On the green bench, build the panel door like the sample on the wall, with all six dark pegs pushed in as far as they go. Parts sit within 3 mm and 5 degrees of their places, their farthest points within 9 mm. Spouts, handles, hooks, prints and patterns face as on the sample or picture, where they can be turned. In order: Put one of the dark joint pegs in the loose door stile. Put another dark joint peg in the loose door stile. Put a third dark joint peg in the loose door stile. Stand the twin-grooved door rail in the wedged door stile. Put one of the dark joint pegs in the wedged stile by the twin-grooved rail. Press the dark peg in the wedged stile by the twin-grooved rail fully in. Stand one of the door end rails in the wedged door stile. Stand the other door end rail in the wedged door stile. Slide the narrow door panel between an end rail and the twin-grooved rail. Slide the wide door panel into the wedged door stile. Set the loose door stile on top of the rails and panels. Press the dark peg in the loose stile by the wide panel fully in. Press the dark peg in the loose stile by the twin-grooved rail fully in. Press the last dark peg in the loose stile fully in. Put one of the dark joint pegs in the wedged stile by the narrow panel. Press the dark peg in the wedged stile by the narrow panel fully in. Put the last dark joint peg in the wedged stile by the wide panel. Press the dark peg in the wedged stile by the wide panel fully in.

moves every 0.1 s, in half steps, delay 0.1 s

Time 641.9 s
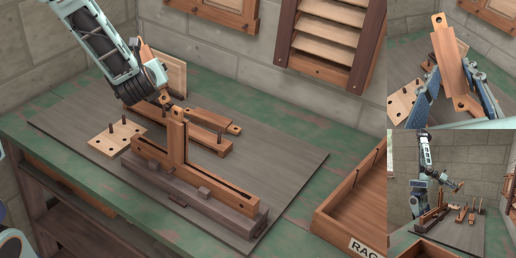C539 R475655495507540591589457512044e430552416

R478504479530520509500
R481506476530520509500
R483510475531520506500e534558443
R485514474531520506500e536570439
R487516474529518508500
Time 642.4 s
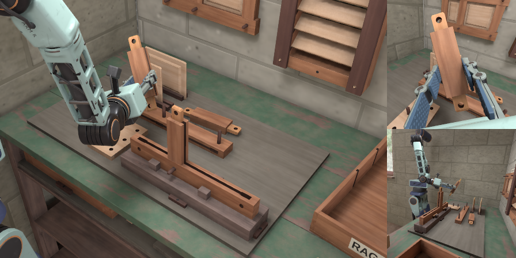C539 R470657489525514596591464482044e438566401

R489518473531518506500
R491520472531518506500
R494522469532518508500
R496522470532518508500
R498524471531518506500
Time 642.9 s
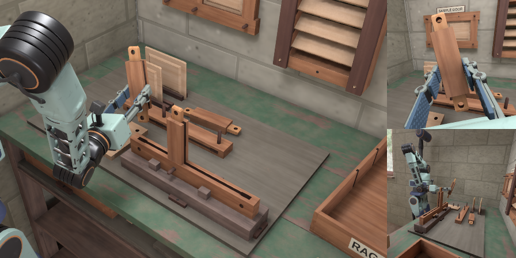C539 R467663481541488590588479457044e445592387

R499526470531518506500
R501526472528518506500
R503522475524516504500
R504516482518512504500
R501510489512506503500
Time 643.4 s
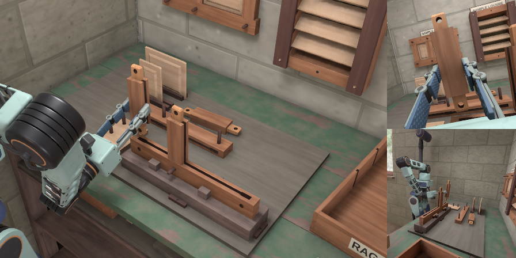C539 R468669473555470578581496441044e445613381

R501504494
hold
hold
hold
R501502502
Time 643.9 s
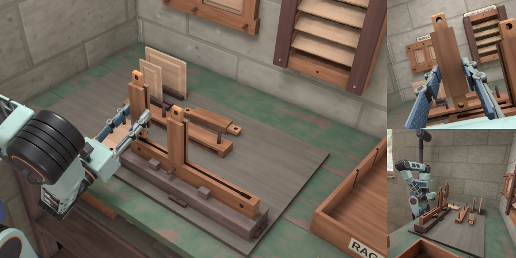C539 R468670472558466575579500439044e445618380

R501504502500502500500
R498508501
R498510501502502499500
R500512500
R501516502
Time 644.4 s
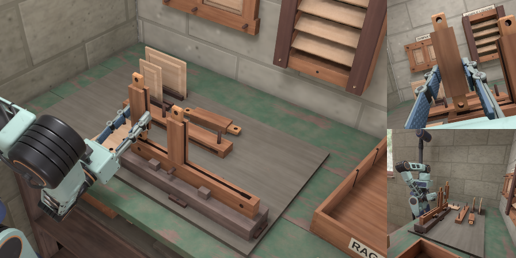C539 R468673472558465573578500438044e445622380

R500522500
R500524500498500501500
R500530500497500502500
R501538502495500504500
R500538500
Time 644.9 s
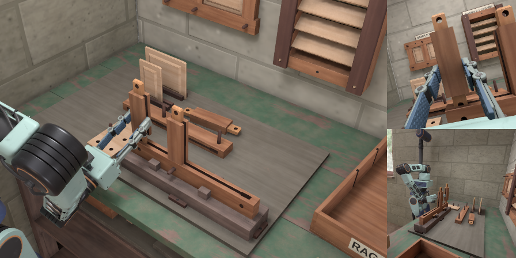C539 R468677472558465573578500438044e445626381

R500536500495500504500
R500530500
R500522500
R500516500
hold
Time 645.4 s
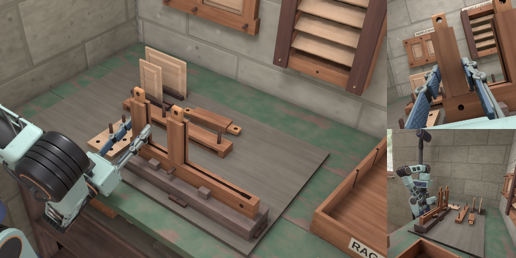C539 R468682472558465573578500438044e445630382

hold
R500506500498500501500
R498498501500500500513
R498496501
R500496500
hold
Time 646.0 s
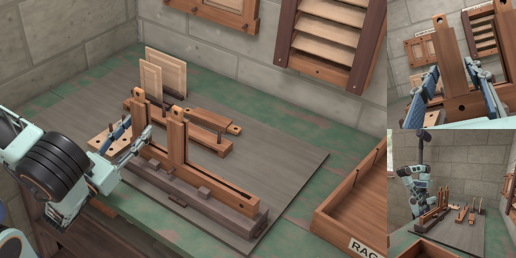C539 R468682472558465573578500438057e445630382

hold
R495502494
R488506484
R476512473
R470512465499496498500
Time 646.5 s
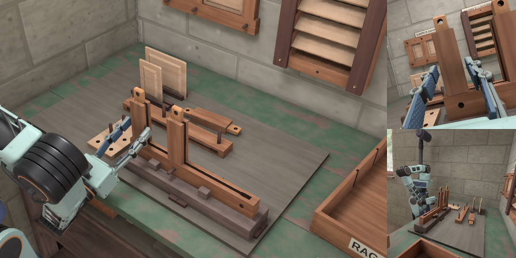C539 R465683469558466573578500438057e444631380

R470502465497490492500
R474490470494484487500e486476473
R478478479492478483500e481466466
R482468484491474479500
R487464490489472476500
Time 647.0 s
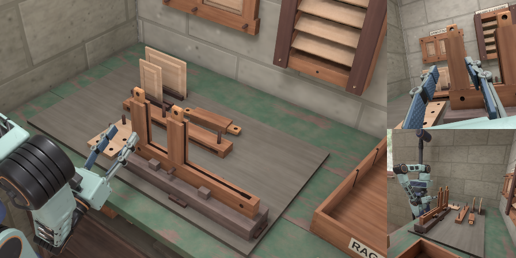C539 R458679461541464584586486452057e441623374

R491462492489472476510
R491462492489472473500
R491464492491474472500
R494466492491476472500
R495464494491476472500
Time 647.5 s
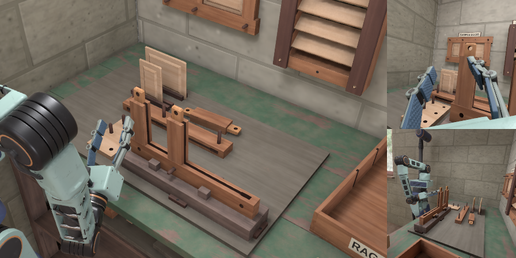C539 R456669459510468594589460477067e444606379

R498464494489478470500
R499466493489480470500
R501468494491480469500
R502468496491480469500
R505470496494480469500
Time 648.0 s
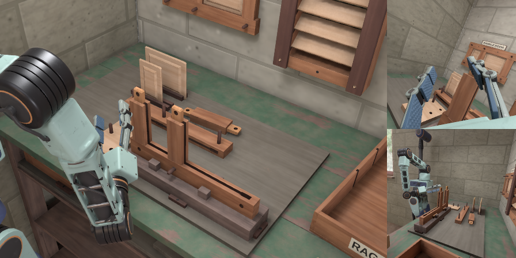C539 R455660458482479596575434500067e444591385

R506470498494480469500
R509470498494482467500
R509472498494484467500
R510474500497484467500
R511474501497482467500
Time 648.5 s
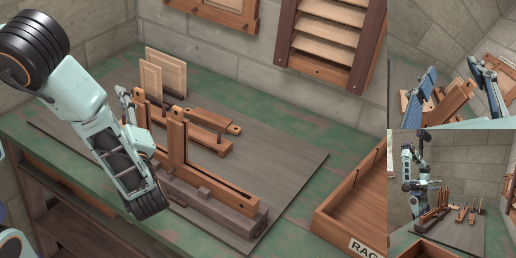C539 R457652457462494592550415515067e442580391

R514476502497482467500
R515478503498484466500
R517478505500484464500
R518478506500484464500
R519482505500484467500
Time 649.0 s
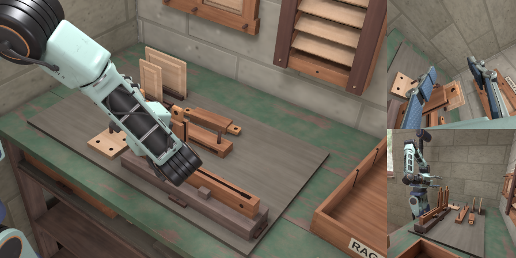C539 R461646458449510585519405523067e441574396

R521484507502484468500
R522484508504484466500
R523486510502482468500
R524488511504482466500
R526490513504482466500
